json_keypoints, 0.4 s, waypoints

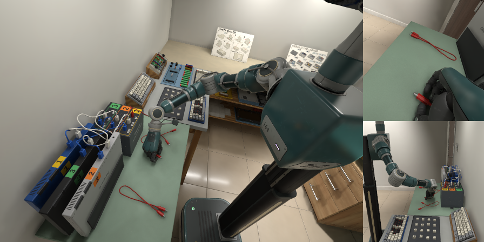R 423 -158 -1, -26 10 -96, 34 94 0, 12, tips 17 28 106, 17 66 108, 6 43 74, -10 40 66, -22 39 60. Base. Camera 440 329 716, -14 -72 -68, -99 4 16
{"arm": {"points": [454.3, -169.4, 114.2, 417.1, -172.5, -1.0, 428.0, -142.7, -0.9], "thumb": [17.3, 27.9, 106.3], "index": [17.3, 66.3, 108.0], "middle": [6.1, 43.0, 74.3], "ring": [-9.5, 40.2, 66.3], "little": [-21.5, 38.7, 59.6]}, "base": [0.0, 0.0, 0.000]}

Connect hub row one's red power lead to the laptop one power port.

{"arm": {"points": [459.4, -189.7, 107.3, 416.6, -174.3, -4.8, 432.6, -146.7, -2.6], "thumb": [17.3, 27.6, 106.7], "index": [17.3, 66.1, 107.9], "middle": [6.1, 43.1, 74.5], "ring": [-9.5, 40.2, 66.4], "little": [-21.4, 38.7, 59.0]}}
